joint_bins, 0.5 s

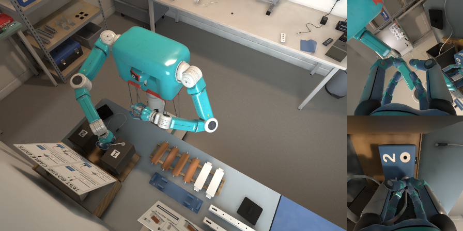R joints 76 15 -76 64 81 -80 -71, 486 -12 110, -5 3 -100, -69 72 6, 2, tips 0 -4 121, 7 0 123, 0 11 123, -7 0 122. L joints 10 38 -25 135 93 -49 -32, 288 52 285, 5 -99 -13, -20 12 -97, 29, tips 0 21 123, 22 0 123, 0 -21 123, -22 0 123. Torso joints 469. Base. Camera 773 596 1337, -46 -26 -85, -51 86 2

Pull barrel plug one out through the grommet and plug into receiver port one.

130 130 130 132 129 125 130 0 128 128 128 128 128 128 128 128 128 128 128 128 128 128 128 129 127 128 128 60 128 128 128 128 128 128 128 128 128 128 128 128 128 128 128 128
